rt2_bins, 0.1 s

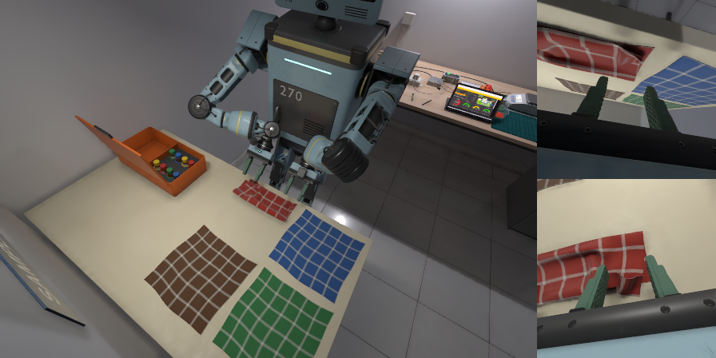R 281 -95 63, 73 0 -69, 0 -100 1, 51. L 271 104 63, 73 0 -68, 0 100 -1, 50. Base. Camera 860 317 831, -58 -33 -74, -54 84 6

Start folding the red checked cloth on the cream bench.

0 127 128 132 129 132 128 134 128 129 132 128 132 127 138 128 128 128
